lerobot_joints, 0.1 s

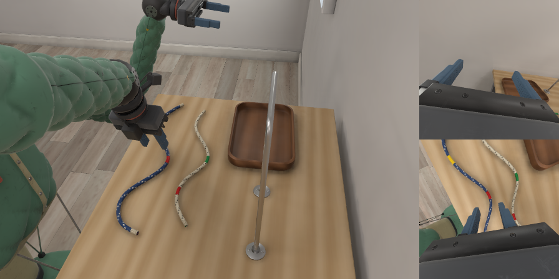R joints 133 17 -109 131 106 -46 -153, 459 151 942, 14 30 -94, 98 -16 10, 41. L joints 5 44 49 136 -116 72 5, 543 596 1078, 99 -7 -8, -8 -100 -2, 110. Torso joints 459. Camera 720 -432 1476, -16 75 -65, 98 19 -2
{"right_j1.pos": 133.4, "right_j2.pos": 16.6, "right_j3.pos": -109.5, "right_j4.pos": 131.2, "right_j5.pos": 105.7, "right_j6.pos": -46.1, "right_j7.pos": -153.4, "right_grip.pos": 38, "left_j1.pos": 4.8, "left_j2.pos": 44.3, "left_j3.pos": 49.3, "left_j4.pos": 136.4, "left_j5.pos": -116.0, "left_j6.pos": 71.7, "left_j7.pos": 4.7, "left_grip.pos": 100, "t1.pos": 458.7}

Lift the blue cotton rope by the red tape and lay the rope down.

{"right_j1.pos": 133.1, "right_j2.pos": 16.2, "right_j3.pos": -109.9, "right_j4.pos": 131.2, "right_j5.pos": 104.7, "right_j6.pos": -45.5, "right_j7.pos": -152.6, "right_grip.pos": 38, "left_j1.pos": 4.7, "left_j2.pos": 44.2, "left_j3.pos": 49.4, "left_j4.pos": 136.4, "left_j5.pos": -116.0, "left_j6.pos": 71.7, "left_j7.pos": 4.6, "left_grip.pos": 100, "t1.pos": 459.4}
